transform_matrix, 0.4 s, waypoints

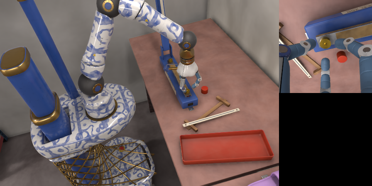R 475 -81 889, 0 0 -100, 77 63 0, 40, tips 0 -28 146, 24 14 147, -24 14 146. Camera 130 -788 1662, 11 70 -71, 94 -30 -15
matrix: -0.635 0.773 0.001 0.475 0.773 0.635 -0.001 -0.081 -0.001 0.000 -1.000 0.889; gripper: 0.040; thumb: 0.000 -0.028 0.146; index: 0.024 0.014 0.147; middle: -0.024 0.014 0.146

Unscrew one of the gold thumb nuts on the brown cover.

matrix: -0.635 0.773 0.001 0.474 0.773 0.635 -0.001 -0.081 -0.001 0.000 -1.000 0.862; gripper: 0.034; thumb: 0.000 -0.026 0.146; index: 0.023 0.013 0.146; middle: -0.022 0.013 0.147
